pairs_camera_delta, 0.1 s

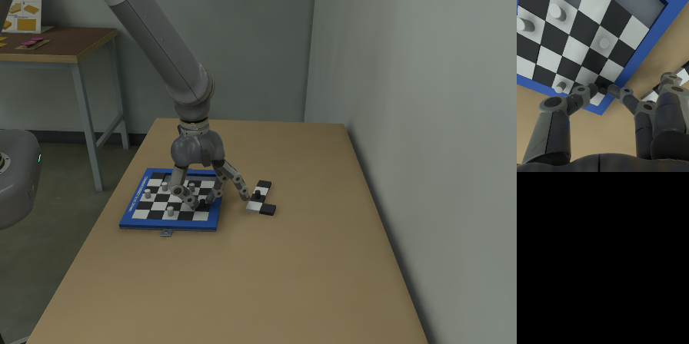R -130 60 968, 1 84 54, 90 -24 36, 16, tips 0 -21 175, 30 105 172, 0 18 178, -30 95 176. Base. Camera 588, 3 -86 -51

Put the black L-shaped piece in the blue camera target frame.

position x=+4 y=-16 z=-8 rotation rx=+0.0 ry=+0.2 rz=+0.1 grip=+17 thumb thumb_x=+0 thumb_y=-9 thumb_z=+0 index index_x=+0 index_y=+13 index_z=-10 middle middle_x=+0 middle_y=+9 middle_z=+0 ring ring_x=+0 ring_y=+20 ring_z=-11 | base forward=+0 left=+0 turn_left=+0.0
